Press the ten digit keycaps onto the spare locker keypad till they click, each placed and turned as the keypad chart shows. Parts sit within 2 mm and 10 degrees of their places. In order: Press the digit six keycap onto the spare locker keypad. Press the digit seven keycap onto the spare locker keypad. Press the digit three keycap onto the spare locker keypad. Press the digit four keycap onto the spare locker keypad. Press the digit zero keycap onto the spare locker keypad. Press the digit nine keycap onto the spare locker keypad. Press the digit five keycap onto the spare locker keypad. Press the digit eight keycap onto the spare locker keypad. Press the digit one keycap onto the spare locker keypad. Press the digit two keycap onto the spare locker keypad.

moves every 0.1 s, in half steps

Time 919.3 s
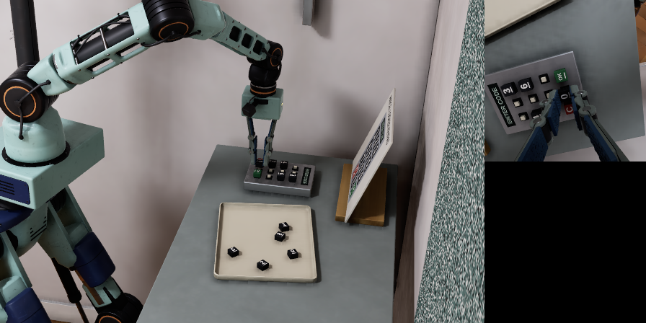C529 R518751699500600500402500518018e467636642

R498514502
R500512502
R500512500
R500512500
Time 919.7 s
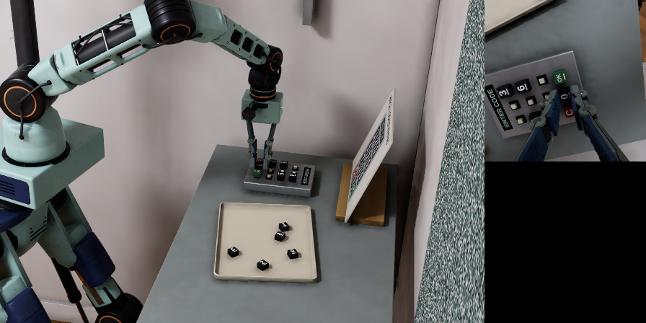C529 R518753699500600500402500518018e467637642

R500512500
R500514500
R500516500
R500512500
R500508500
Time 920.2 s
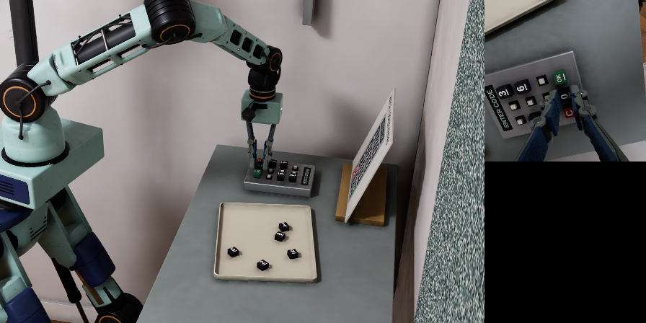C529 R518753699500600500402500518018e468637643

R500502500
hold
hold
hold
R500502500500500500510
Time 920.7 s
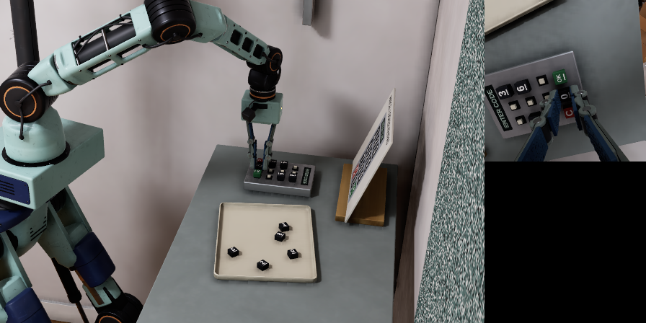C529 R518753699500600500402500518018e467637643

R500502500500500500508
hold
hold
hold
hold
